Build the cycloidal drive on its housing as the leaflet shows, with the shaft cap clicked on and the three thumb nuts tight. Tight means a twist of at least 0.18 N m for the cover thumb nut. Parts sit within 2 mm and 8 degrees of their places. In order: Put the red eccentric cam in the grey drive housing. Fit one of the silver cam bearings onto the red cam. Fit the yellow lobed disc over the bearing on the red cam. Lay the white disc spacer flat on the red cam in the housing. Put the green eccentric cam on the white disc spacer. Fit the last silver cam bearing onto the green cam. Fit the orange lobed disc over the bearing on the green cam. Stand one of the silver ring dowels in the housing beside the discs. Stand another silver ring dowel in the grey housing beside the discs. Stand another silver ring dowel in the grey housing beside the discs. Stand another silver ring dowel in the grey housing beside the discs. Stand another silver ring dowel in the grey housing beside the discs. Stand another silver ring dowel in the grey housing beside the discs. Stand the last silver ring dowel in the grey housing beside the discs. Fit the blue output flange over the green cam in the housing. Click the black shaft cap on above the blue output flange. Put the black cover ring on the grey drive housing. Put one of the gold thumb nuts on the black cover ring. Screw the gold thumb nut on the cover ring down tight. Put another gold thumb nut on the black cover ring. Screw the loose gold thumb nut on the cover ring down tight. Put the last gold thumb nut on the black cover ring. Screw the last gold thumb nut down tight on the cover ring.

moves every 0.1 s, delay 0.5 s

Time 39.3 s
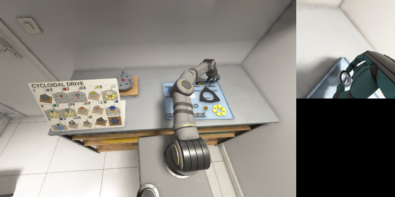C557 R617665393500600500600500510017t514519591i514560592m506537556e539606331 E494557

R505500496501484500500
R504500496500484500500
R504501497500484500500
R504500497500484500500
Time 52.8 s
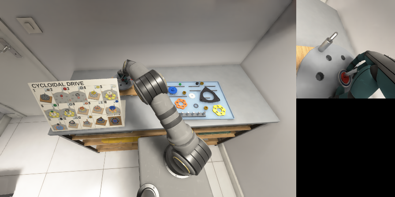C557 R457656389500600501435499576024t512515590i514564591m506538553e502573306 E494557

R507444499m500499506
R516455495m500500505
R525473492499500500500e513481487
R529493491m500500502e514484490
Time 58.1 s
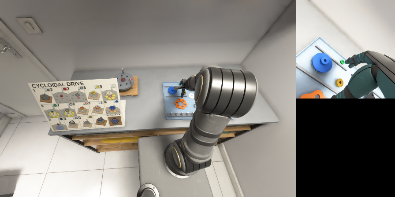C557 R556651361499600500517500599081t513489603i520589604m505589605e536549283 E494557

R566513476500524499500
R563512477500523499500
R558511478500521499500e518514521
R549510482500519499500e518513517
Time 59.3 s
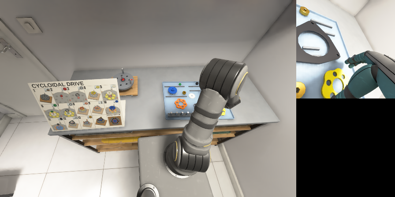C557 R613663339499600500579501561081t513489603i520589604m505589605e547558300 E494557

hold
hold
hold
R499500500
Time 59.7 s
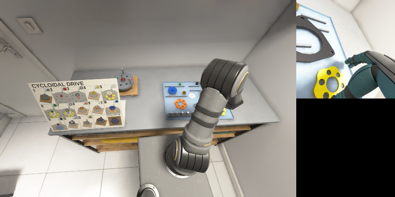C557 R616664338499600500581501558081t513489603i520589604m505589605e548559301 E494557

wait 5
R499505500
R499511500500501499500
R499515500
R500515501
R500513501
R500511500
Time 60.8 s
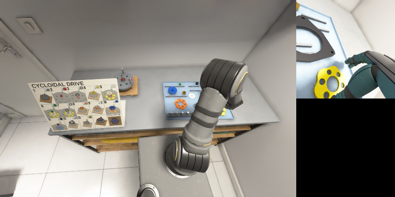C557 R616664338499600500581501558081t513489603i520589604m505589605e548559301 E494557

R500508500
R501506500
hold
hold
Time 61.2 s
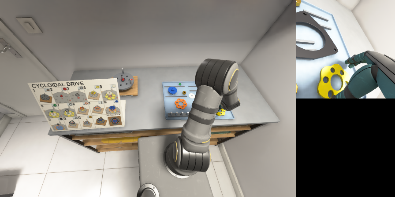C557 R616665339500600500582500558081t513489603i520589604m505589605e547559307 E494557

hold
hold
hold
hold
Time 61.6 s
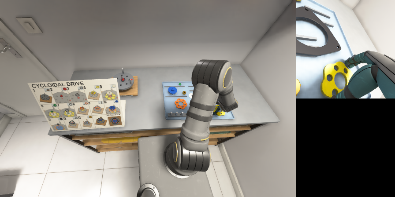C557 R615671338500600500582500558081t513489603i520589604m505589605e546565309 E494557

hold
Rm499501500
Rt500505501i500497501m499499500
Rt500509501i500492501m500495500
hold
Rt500506500i500495500m500494500
R499501500t500501500i500501500m500494500
Rm500494500
Rm500493500
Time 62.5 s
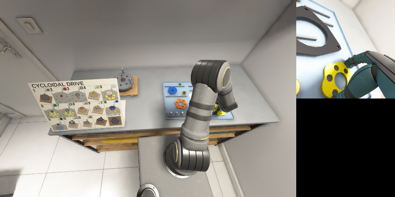C557 R616671338500600500582500558081t513492604i520588605m505589605e545565310 E494557

Rm500493501
Rm500498501
R500500500t500507501i499498500m500498501
R500499500t500510501i499496501m500496501
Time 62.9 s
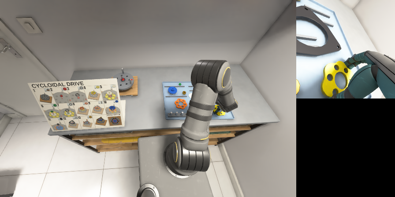C557 R616671338500600500582500558075t513497604i521583605m505585604e545565310 E494557

R500497500
R500495500
R498490501m500495500
R496486502500499500500
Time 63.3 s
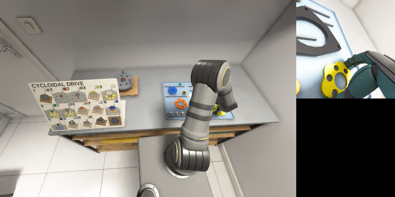C557 R616671338500600500582500558074t513496604i520583605m506582605e545565310 E494557

R485483507500495500500
R471484513499490500500
R456485520499485500500
R445486524500481500500e481482476
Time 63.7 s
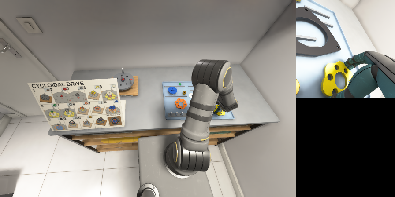C557 R616667339500600500582500558071t513499604i520583606m506582605e546562310 E494557

R439486527500479501500t500505500i500497500m500497500e482482474
R436486528500478501500t500497499i501503499m500499500e485483473
R516504493500505500500t500502499i501499499m500495500e504505507
Rt500503500i500498499m500495500e510510516
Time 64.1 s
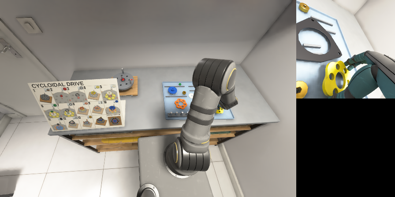C557 R610665340500600500578500563066t513502605i520582606m506579605e544560304 E494557

Rm500495500
R515503494500505500500t500505500i500496500m500495500
Ri500495500m500495500
Rt500503500i500495500m500495500
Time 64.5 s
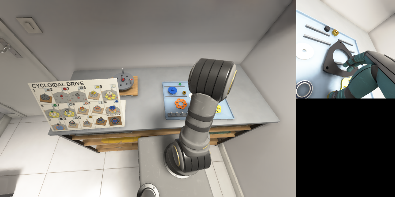C557 R591661349500600500562500579060t513506605i520580606m505576605e537555297 E494557

Rt500503500i500495500m500495500
Rt500504500i500495500m500495500
Ri500495500m500495500
Rt499504500i500495500m500495500
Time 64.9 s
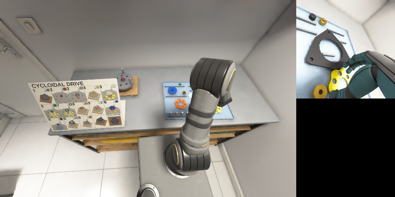C557 R602663343500600500572500570050t513510605i520576605m505570605e540557301 E494557

Rt499504500i500495500m500495500
Ri500495500m500495500
Rt500504500i500495500m500495500
Rt500504500i500495500m500495500
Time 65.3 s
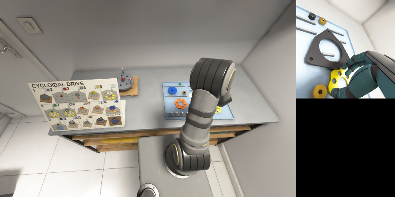C557 R603663343501600500572500569040t513514605i520569605m505564605e540557301 E494557

Rt500504500i500495500m500495500
Rt500505500i500495500m500495500
R501499501t500496500i500502500m500508500
R504497500500502500500t500490500i500509500m500515500
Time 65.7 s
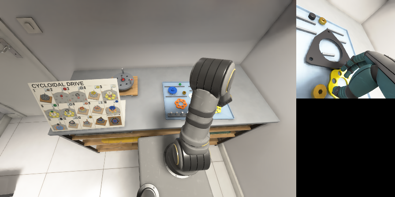C557 R603663343501600499572500569031t512518605i520564605m505558605e540557301 E494557

R509496499500504500500t500484500i500515500m500520500
R515497497500507500500t500482500i500517500m500519500
R520499496500509500500t500481500i500518500m500518500
R519501497500508500500t500484499m500515499
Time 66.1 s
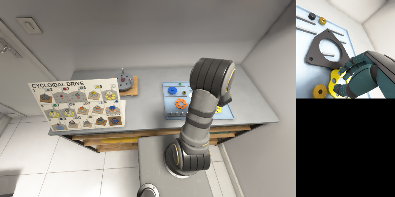C557 R603663343501600499572500569020t513522605i520558605m505552605e540557301 E494557

R515501497500506500500
Ri500504499
R504500499500502500500
Ri500502500
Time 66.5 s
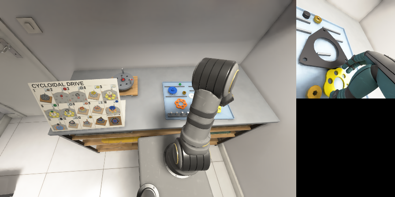C557 R606662343500600499575500566057t512505605i520575606m505575606e541557300 E494557

hold
hold
R500500501
R500504501
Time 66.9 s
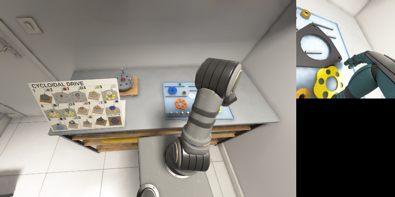C557 R610663342500600500579500561081t512493604i520585605m506586605e544558301 E494557

R499508501
R499512501501499500500
R499515501
R500515501
R501513501
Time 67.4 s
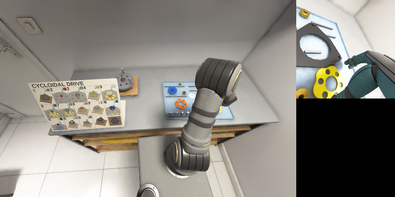C557 R610663342500600499580500560081t512492604i520587605m506586605e544558301 E494557

R501511501
R500509501
R500507500
hold
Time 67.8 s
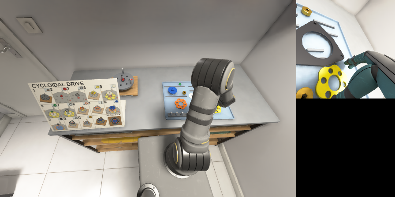C557 R610666342500600500579500561081t512492604i520586605m506587605e542561305 E494557

R500502500
hold
Rm500500501
hold
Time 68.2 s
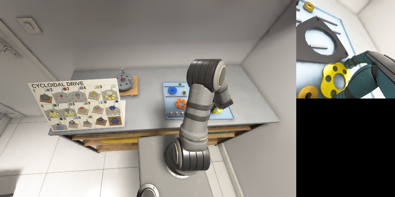C557 R610670342500600500579500561081t512492604i520586605m506587605e541565310 E494557

hold
Rt500507500i500496500m500495500
hold
Rt500506500i500496500
Rt500501500i500501500m500494500
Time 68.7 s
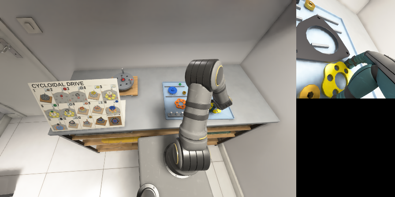C557 R610671342500600501579499561081t512492604i520586605m506586605e541566311 E494557

hold
Rm500494500
Rt500507501i500497501m500499501
Rt500512501i500495501m500497501
R500500500
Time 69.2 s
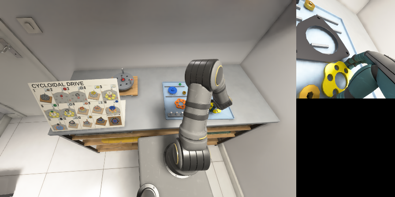C557 R610671342501600501579499561073t513498604i520583605m506584605e541566311 E494557

R500499501t500509500
R501497501
R500495501
R499491501t500508501m500496500
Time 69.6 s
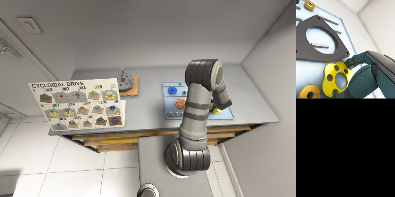C557 R610671342501600501579499561072t513498604i520583606m506582605e541566311 E494557

R497487501500499500500
R488484505500496500500
R473483511500491501500
R457484519500485501500
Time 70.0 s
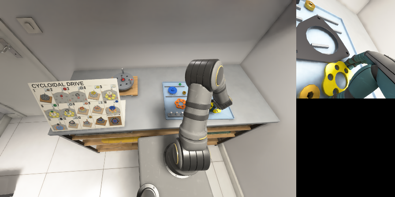C557 R610671342500600500579500561071t513500604i520583606m506583605e541565311 E494557

R445484524500481501500e485481473
R438485526499478500500e485482472
R435484527500478500500e489483471
R434484527500477500500
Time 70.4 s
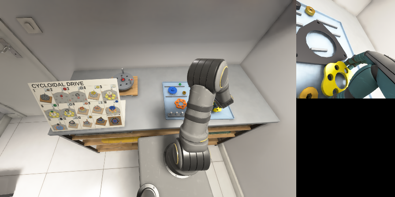C557 R608667343500600501578499563071t512500604i520583606m506582605e541562307 E494557

R434484528500477501500
R437485527500478501500
R442486525500480501500
R447487523500482501500e511495485
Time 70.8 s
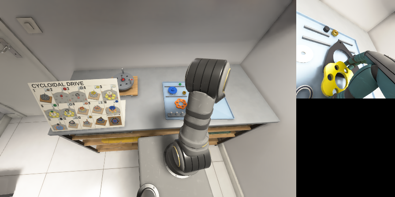C557 R591658352500600500563500577071t512500604i520583606m506582605e536553300 E494557

R452488521500483500500e502497491
R457488519500484500500e493499496
R458489518500485500500e484500500
R456489519500485501500e481501502
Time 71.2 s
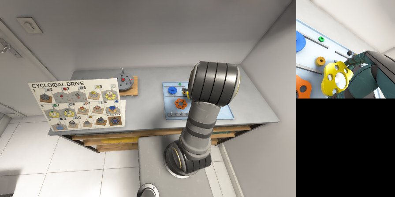C557 R570656360500600500542500591071t512500604i520583606m506582605e534552291 E494557

R449487522500482501500
R441484526500479501500
R436483527500478500500
R435483527500478500500
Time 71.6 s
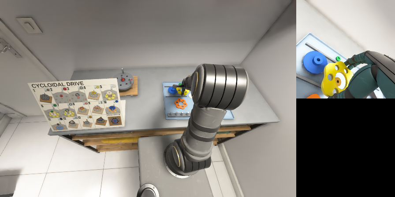C557 R555652366500600500524500597071t512500604i520583606m506582605e535550287 E494557

R434483528500478500500
R435483528500477501500
R435483528500477501500
R434483527501477501500
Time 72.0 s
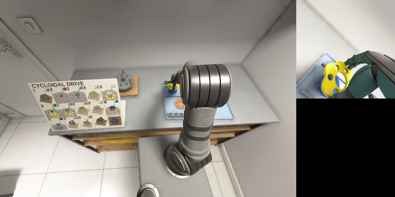C557 R538649373499600500504500600071t512500604i520583606m506582605e529551288 E494557

R434484526501478500500
R433485523501480500500
R431487518500482500500e476519515
R430489511500485501500e474518510
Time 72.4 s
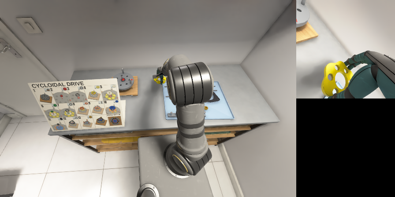C557 R517643382500600499480501598071t512500604i520583606m506582605e522553291 E494557

R429492503500489501500
R431494497501493501500
R435496492
R443499490
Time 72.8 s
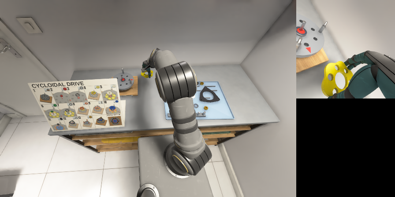C557 R496635391500600499457501590071t512500604i520583606m506582605e517555298 E494557

R453503490
R467507492
R482510496
R493510498
